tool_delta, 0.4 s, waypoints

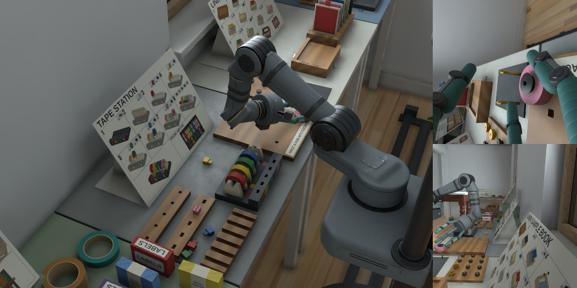R 283 1156 1482, 79 30 53, 36 48 -80, 79. Base. Camera 1232, -1 67 74, 100 1 0

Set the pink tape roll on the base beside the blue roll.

R482512506500500499500 B500500500
